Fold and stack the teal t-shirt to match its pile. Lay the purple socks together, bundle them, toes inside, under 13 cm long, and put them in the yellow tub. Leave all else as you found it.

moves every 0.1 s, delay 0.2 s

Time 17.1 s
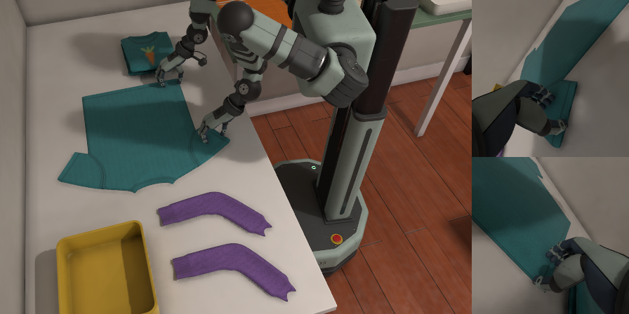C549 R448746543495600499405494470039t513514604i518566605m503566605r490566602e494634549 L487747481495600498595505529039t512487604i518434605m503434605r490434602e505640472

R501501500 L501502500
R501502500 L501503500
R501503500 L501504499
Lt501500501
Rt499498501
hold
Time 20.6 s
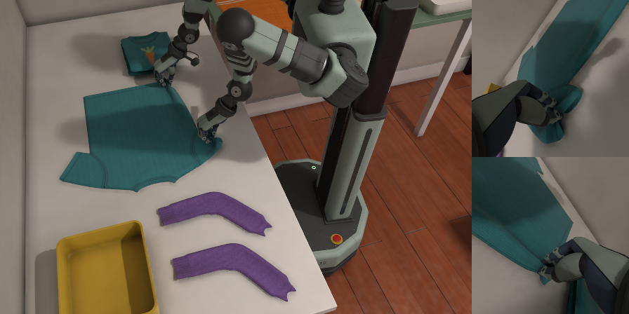C549 R444747542500600500405500470001t513531606i518544606m503544606r489539602e494634548 L483747480500600500595500530000t512471606i518458605m503458606r489461603e504639462

Rt501513496m500496498 Lt506459476i497523487m501513493
Rt503531487i497484493m501492495 Lt507456471i496526484m501514492
Rt506543475i496477487m501488493
Rt506545470i496475485m501487492 Lt507457472
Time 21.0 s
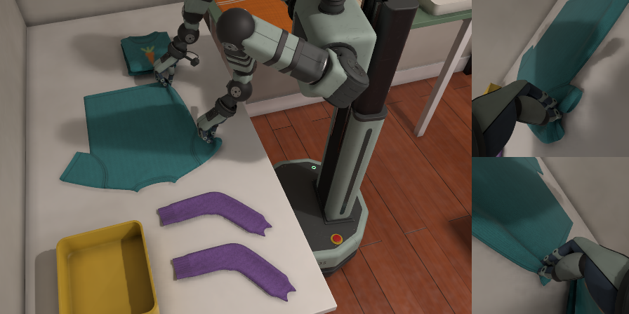C549 R444747542500600500405500470000t513531606i519542606m503542605r489538602e494634548 L483747480500600501595499530000t512469605i518458605m504460605r490462603e504639462

Rm501486492
Ri496474485
Rt507544471
hold
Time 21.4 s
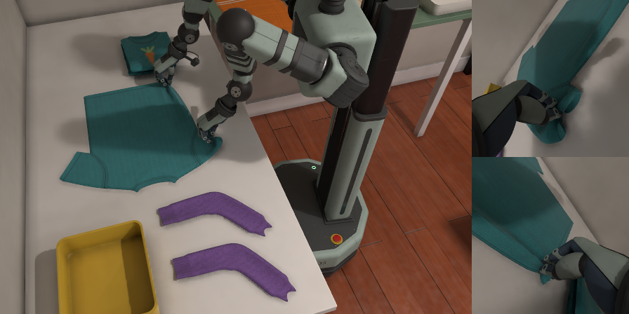C549 R444747542500600500405500470000t513533605i518543606m503541605r489538602e494634548 L483747480500600501595499530000t512469605i518458605m503460605r490462603e504639462

hold
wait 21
R501498500 L501497499
R502494500 L500491499
R501492500 L498486498
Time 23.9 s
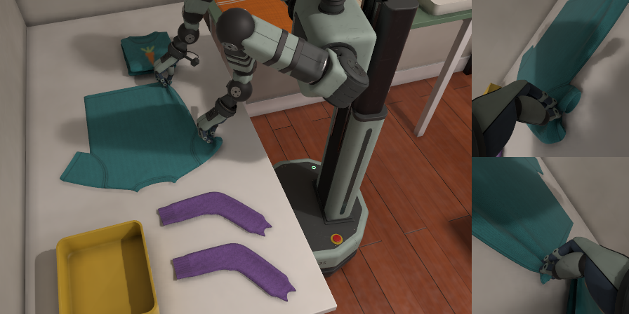C549 R444746542501600500405501470000t513534605i518543606m503541605r489538602e494634548 L483746480501600501595499530000t512468605i518458605m503460605r490462603e505638462

R500491499501500499500 L496483498500500499500
R499491499501500498500 L493480497500500498500
R497491498501500498500 L490479496501500498500
R496491498501500498500 L488479496501500498500
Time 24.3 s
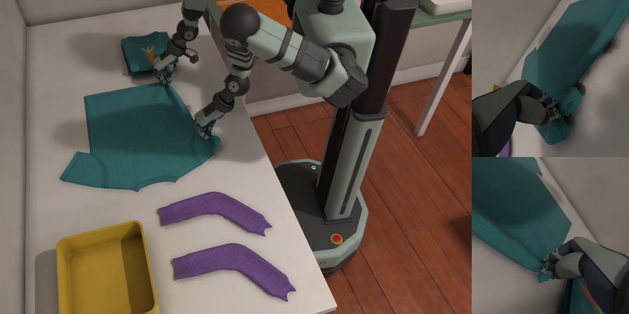C549 R444743542502600501405503470000t512535605i518543606m502541606r489538602e496632548 L480739479502600500595498530000t512468605i518458605m503460605r490462603e508632457

R496492498501500498500 L486480496501500497500
R496492499500500498500 L485481495
R496492499501500497500 L485482495501500498500
R495492499 L484483495501500497500
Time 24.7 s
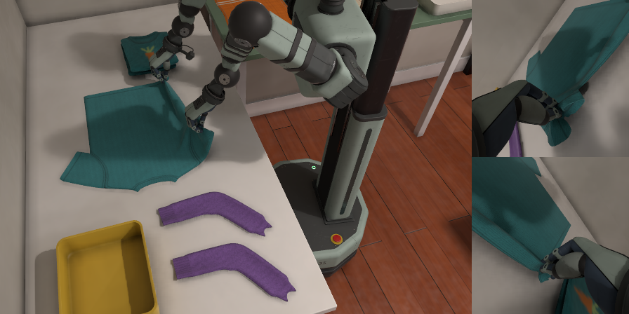C549 R442740541505600502405506470000t513536605i519544606m502541606r489538602e497630547 L475732477505600502595494530000t512468605i518458605m503460605r490462603e512628451

R494493498501500498500 L482484494
R494494498501500497500 L481486494501500498500e502502488
R494494498 L480487494501500497500
R495495498500500498500 L482490494
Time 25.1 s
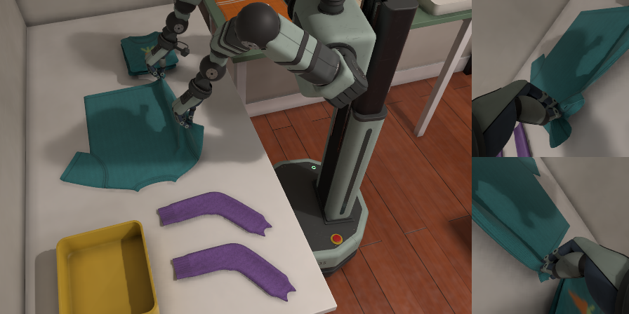C549 R439737540509600503405510470000t512536605i519544606m502541606r489538602e498629547 L467725475509600503595491530000t512468605i518458605m503460605r490462603e516625445

R496496499 L485492495500500499500
R498498500500500499500 L489495497
R499499500 L494498498
L498500499500500500500
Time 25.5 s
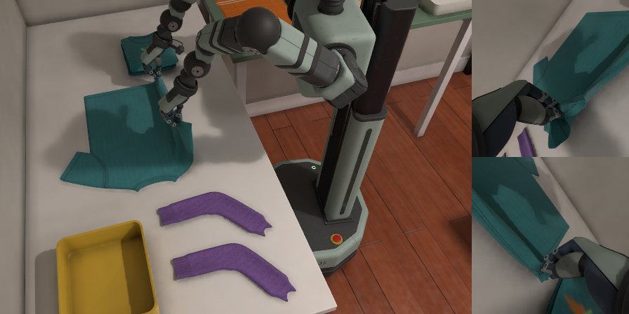C549 R437735540512599503405512470000t512536605i519544606m502542606r489538602e498629548 L459721472512599504595488530000t512468605i518458605m503460605r490462603e516626442

hold
L501499500
hold
hold
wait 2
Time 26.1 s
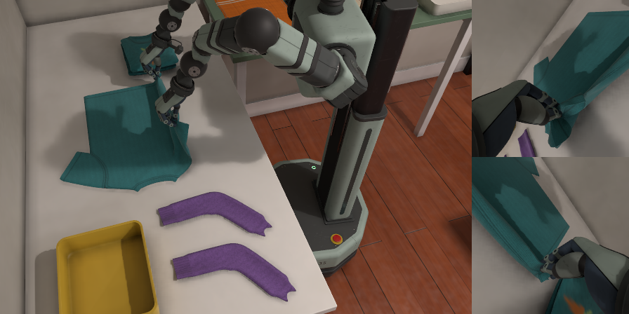C549 R437735540512599504406513470000t512536605i519544606m502542606r489538602e498629548 L458721472512599504595487530000t512468605i518458605m503460605r490462603e516626442

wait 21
R500499499 L499500499
R499499499501500499500 L495500498501500499500
R498500499 L491502497
R496501499501500499500 L487504496500500499500
R495502498500500498500 L483506495500500498500
R494502498500500498500 L481508494501500498500
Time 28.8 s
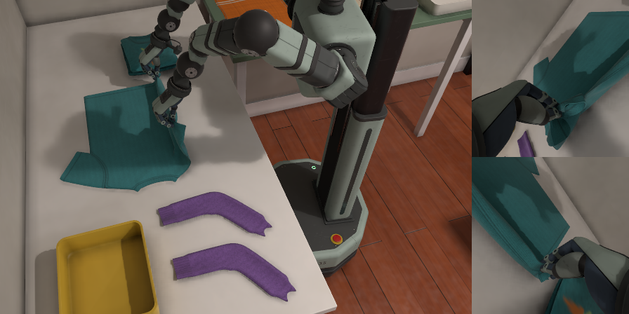C549 R436736539513599504406514470000t512536605i519544606m502542606r489538602e498630547 L456721471513599505594486530000t512468605i518458605m503460605r490462603e515627442

R494503498501500498500 L481511494501500498500
R495503498501500498500 L482512494501500498500
R495503498501500498500 L483512495501500498500
R496504499501500498500 L485513495501500498500
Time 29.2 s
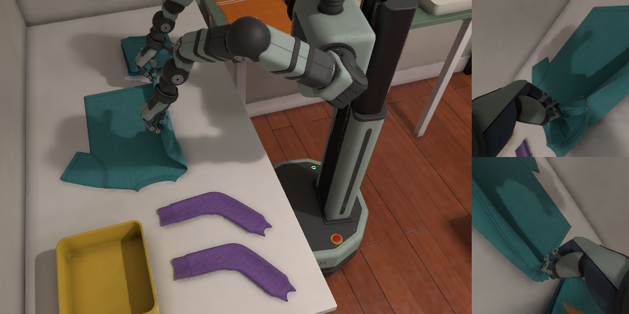C549 R433737538516598505406517470000t512536605i519544606m502542606r489538602e495633547 L446726468517598505594483530000t512468605i518458605m503460605r490462603e509634443

R496504499501500498500 L486515496501500498500
R496505499500500498500 L487516496501500498500
R496505499500500497500 L487516496501500498500
R497505499 L488517496500500498500
